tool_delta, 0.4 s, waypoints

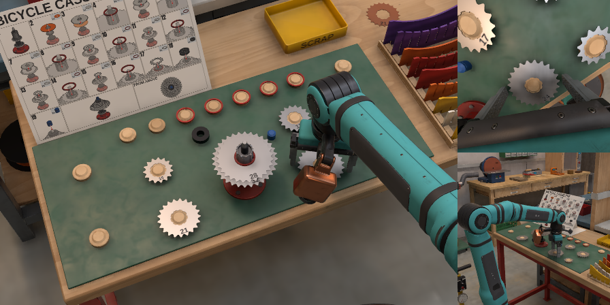R 174 1123 696, 0 100 0, 99 0 -15, 110. Camera 1143, -2 84 54, 100 2 0

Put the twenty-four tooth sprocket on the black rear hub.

R500500499500500500450
